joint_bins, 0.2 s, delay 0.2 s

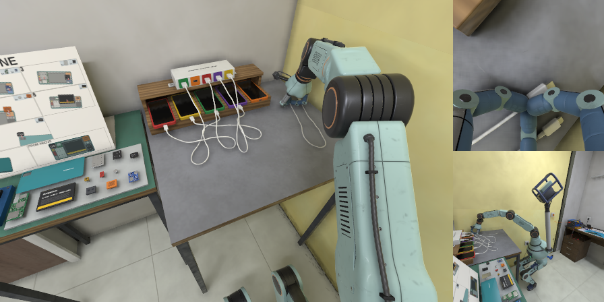R joints 30 37 54 14 55 41, 656 -331 1, 37 -10 -92, 21 -96 19, 1, tips 0 -9 131, 6 3 127, -8 5 130. Torso joints 23. Base. Head -22 47. Camera 95 180 466, 63 -26 -73, -38 -92 0

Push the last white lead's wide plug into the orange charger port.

128 127 125 128 132 129 0 128 129 127 128 128 128 129 128 127 128 128 128 128 128 128
